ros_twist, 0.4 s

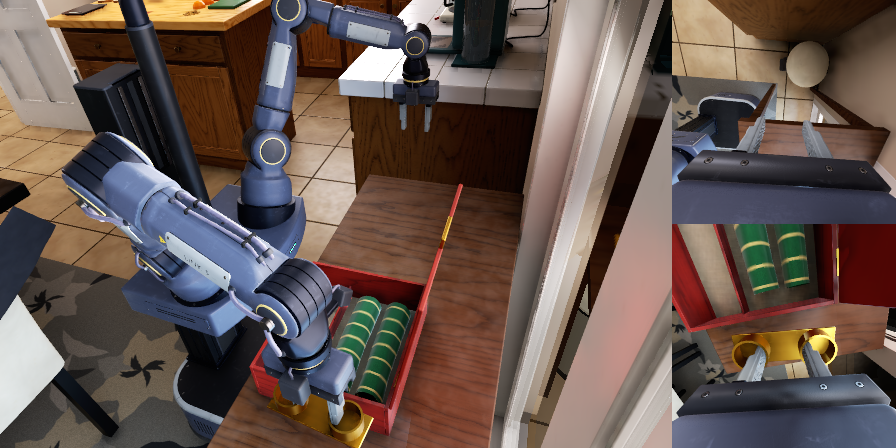R 492 -411 118, 0 0 -100, 100 -8 0, 51. L 406 416 133, 0 0 -100, 100 1 0, 53. Base. Camera 706 -702 719, -36 70 -62, 92 39 -9

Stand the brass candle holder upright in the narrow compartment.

right_twist: {linear: {x: -0.078, y: 0.124, z: 0.019}, angular: {x: 0.01, y: 0.00, z: -1.04}}
right_gripper: {position: 0.046}
left_twist: {linear: {x: 0.000, y: 0.000, z: 0.000}, angular: {x: 0.00, y: 0.00, z: 0.00}}
left_gripper: {position: 0.053}
cmd_vel: {linear: {x: 0.000, y: 0.000}, angular: {z: 0.000}}
